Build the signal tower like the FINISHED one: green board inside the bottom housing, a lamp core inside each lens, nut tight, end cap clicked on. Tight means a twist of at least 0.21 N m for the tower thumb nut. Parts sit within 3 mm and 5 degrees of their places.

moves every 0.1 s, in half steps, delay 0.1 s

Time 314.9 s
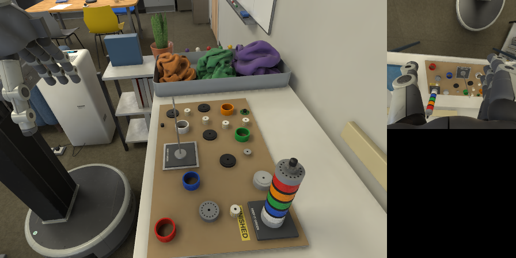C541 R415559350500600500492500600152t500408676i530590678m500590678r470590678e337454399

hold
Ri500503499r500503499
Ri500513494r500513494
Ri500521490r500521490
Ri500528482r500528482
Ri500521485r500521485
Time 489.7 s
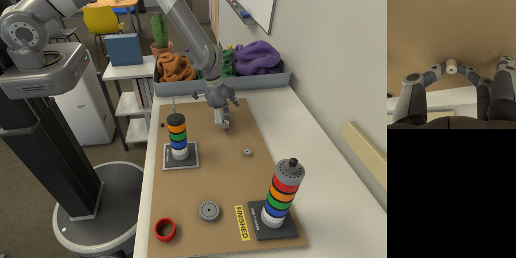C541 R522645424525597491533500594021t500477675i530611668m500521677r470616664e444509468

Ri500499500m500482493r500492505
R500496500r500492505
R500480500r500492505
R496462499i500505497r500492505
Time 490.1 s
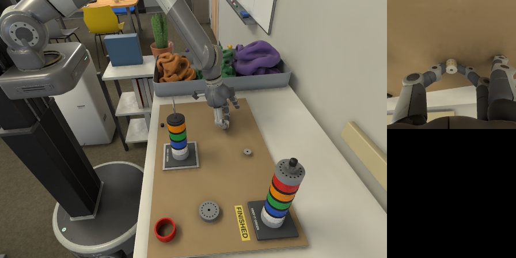C541 R522644424525597491533500594020t500477675i530603673m500521677r470607670e444508468

R481446487502500499500r500492504
R466436473e473442488
R458428463503498501500e467436484
R456424462r500497501e463432477
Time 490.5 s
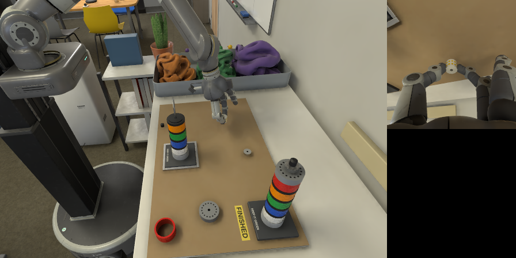C541 R516631420525596492533499594020t500477675i530607671m500521677r470597675e438495465

R455422460502498499500e458432474
R452422457
R451424459
R453426459501500502500
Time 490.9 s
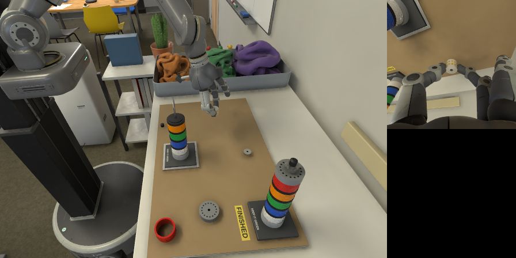C541 R508616413526596493531498595020t500477675i530608670m500521677r470595676e430483460

R453426459
R453424459e446452484
R451424459501500502500e444454485
R451426459501498502500e442456479
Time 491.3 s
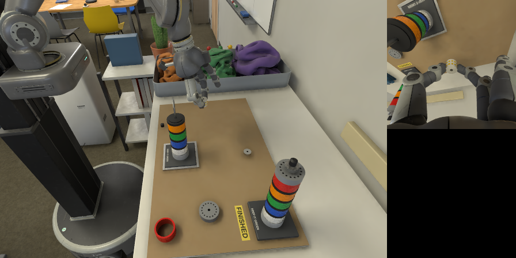C541 R496597403526596494531497595020t500477675i530608670m500521677r470595676e415468454

R449428456e441458475
R449432454501500502500e440462471
R447442454e443466468
R447460454503498501500e451472468
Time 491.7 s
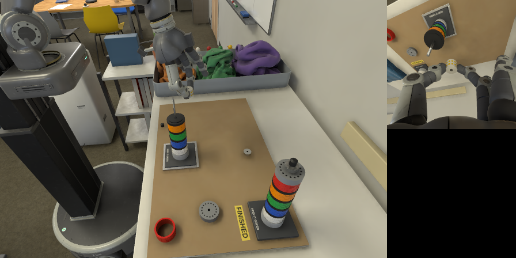C541 R486583394526596495530497595020t500477675i530608670m500521677r470595676e404461449

R456486464e473486475
R472508473
R487512487
hold
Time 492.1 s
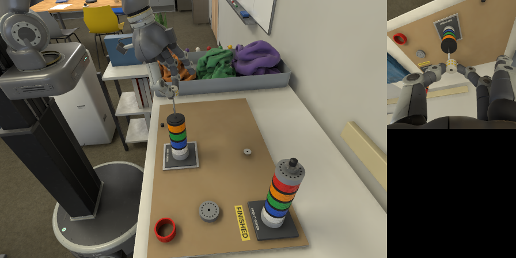C541 R476579386526596497529495596020t500477675i530608670m500521677r470595676e397457443

hold
R500500500
hold
hold
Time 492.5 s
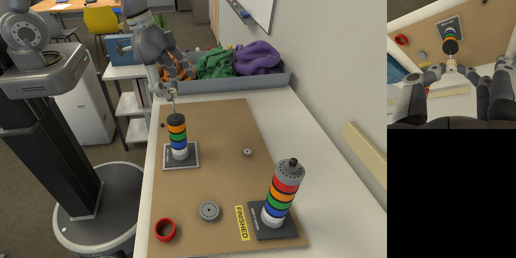C541 R476580386526597496529496596020t500477675i530608670m500521677r470595676e398457443

hold
R499502498
R501504497
R502506499
R500508500
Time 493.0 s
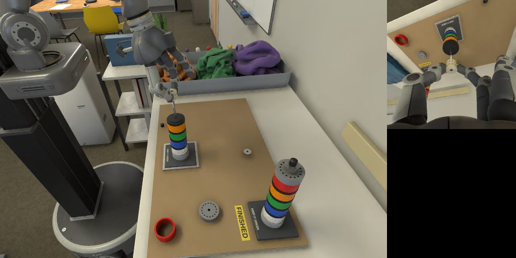C541 R476581386526597496529496596020t500477675i530608670m500521677r470595676e399457443

R498510501
R499510498
R500506500
R500502500
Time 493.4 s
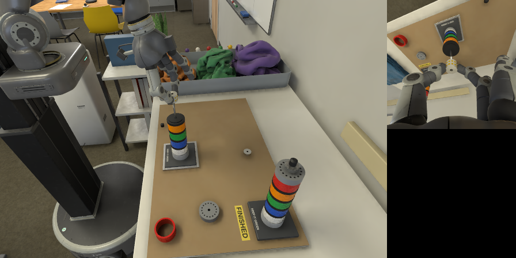C541 R476583386526597496529496596020t500477675i530608670m500521677r470595676e400458443

hold
hold
R499514498
R499528498
R499536498
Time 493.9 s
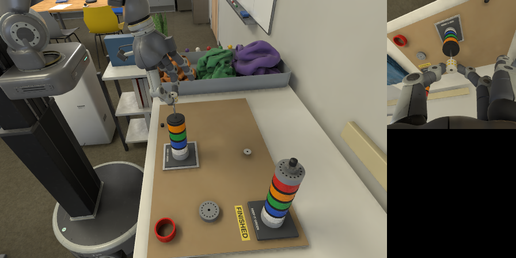C541 R476585385526597496529496596020t500477675i530608670m500521677r470595676e402459442

R500536500
R500530500497500499500
R501526502496500499500
R501526502
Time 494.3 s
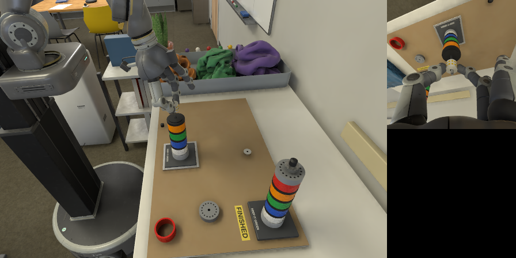C541 R476592385526597495529497596020t500477675i530608670m500521677r470595676e407461442

R501528502498500501500t500509497m500486495e521510506
R500526500497500499500t500503499m500495498e519510506
R499520503497500499500t500499500m500501500e513506502
R498510501t500498500m500502500e506504500
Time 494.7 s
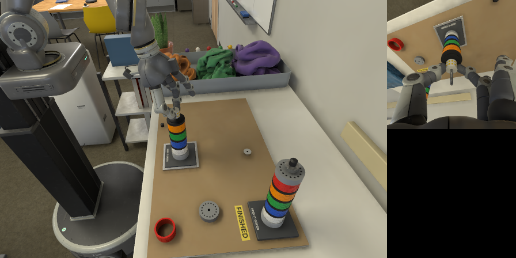C541 R476598386526596494529499596021t500477675i530608670m500521677r470595676e410462443

R500504500t500496500m500503500e502502499
R500500500t500496500m500504500e499500498
Rt500496500
Rt500497500i500506496m500503500r500511494
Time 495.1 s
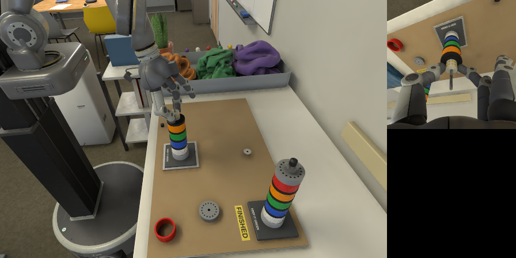C541 R476599386526596493529499596028t500474675i530608670m500524677r470595676e411463443

Rt500497500i500511492r500517491
R491496503m500502500r500517491
R472486509i500506495r500516490
R447482499501502502500t500491501i500505496m500509501r500514489
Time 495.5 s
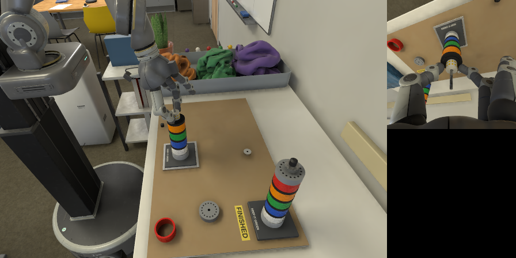C541 R474598386526596493529499596034t500470675i530616664m500528678r470611668e407461442

R429486475501502504500t500483501i500508493m500517501r500511491
R425496447503504508500m500515500r500508494
R430504428503506509500t500489500i500505496e505500471
R435510418503506509500i500504496e525510466
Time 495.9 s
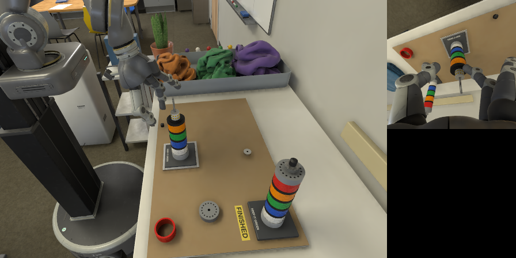C541 R459596379522597494531499595062t500457676i530622660m500542678r470624657e402458436

R443514411503504508500e537516460
R458522406503506509500i500502498m500501500r500501499
R477532404504508511500
R497544408502508512500
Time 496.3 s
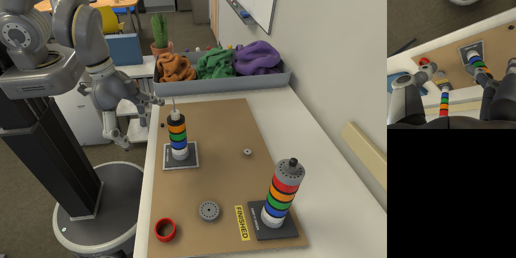C541 R449599361517598495535498594067t500454676i530624657m500544678r470623658e410461429

R515552411502508512500r500502498
R527558417503506509500e560562421
R535562423503504508500e535554408
R541562425502506506500e527554411
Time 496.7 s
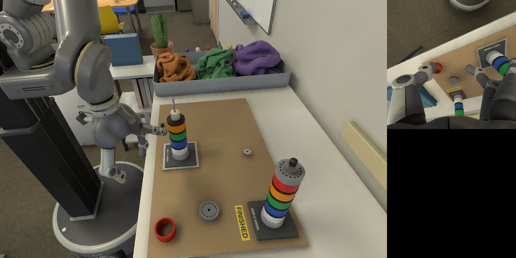C541 R452613340507600498540499591068t500453676i530625657m500544678r470623659e429478409

R548562429499506504500e531564422
R554562434499504504500
R555562437499502504500r500503497
R548554448501502502500
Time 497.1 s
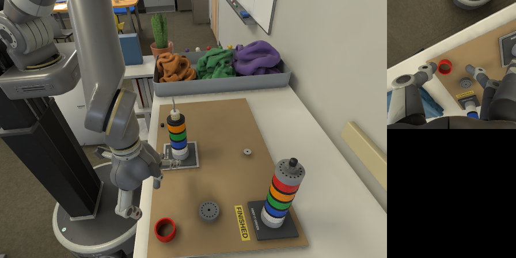C541 R462627324501600500544499590068t500453676i530625657m500544678r470623659e437496394

R538540462500502500500
R524522477498502501500
R512508492
hold
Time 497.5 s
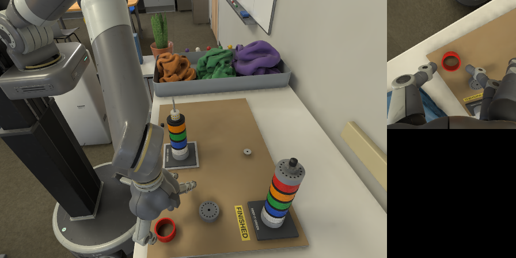C541 R469635317499600501545500589068t500453676i530625657m500544678r470622659e441505389

hold
hold
hold
hold
